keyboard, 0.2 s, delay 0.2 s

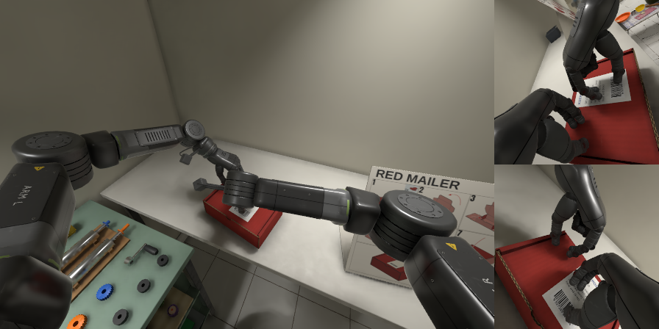R -17 485 373, -2 100 2, 18 -2 98, 30, tips 14 24 124, 24 70 125, 6 69 124, -10 41 66, -21 39 60. L -60 481 459, 9 99 -7, -99 10 13, 21, tips 14 -29 125, 24 -64 125, 6 -65 126, -10 -40 66, -21 -39 60. Base. Head 16 38. Camera 1388, -1 65 76, 100 1 0

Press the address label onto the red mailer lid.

R> z3 thumb -1 1 0 middle 0 2 1 L> x2 thumb 1 1 0
